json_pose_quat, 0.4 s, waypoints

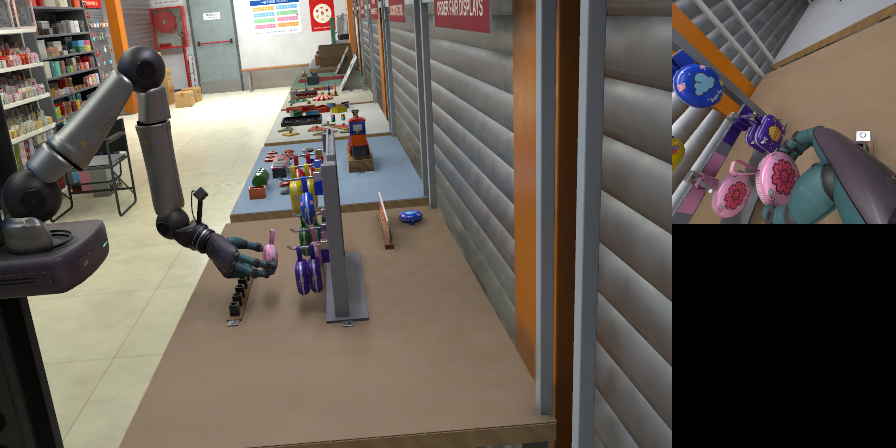R 521 75 100, 89 28 -36, 20 -95 -24, 63, tips 15 8 124, 24 86 126, 6 86 125, -10 43 56, -22 42 51. Base. Camera 705 -1354 617, -1 95 -30, 100 -1 -9
{"arm": {"position": [0.521, 0.075, 0.100], "rotation": [0.155, -0.825, -0.019, -0.543], "gripper": 0.063, "thumb": [0.015, 0.008, 0.124], "index": [0.024, 0.086, 0.126], "middle": [0.006, 0.086, 0.125], "ring": [-0.010, 0.043, 0.056], "little": [-0.022, 0.042, 0.051]}, "base": [0.000, 0.000, 0.000]}

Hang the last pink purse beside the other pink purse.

{"arm": {"position": [0.546, 0.118, 0.093], "rotation": [0.132, -0.746, 0.109, -0.644], "gripper": 0.048, "thumb": [0.016, 0.024, 0.123], "index": [0.023, 0.080, 0.126], "middle": [0.006, 0.079, 0.124], "little": [-0.021, 0.042, 0.051]}}
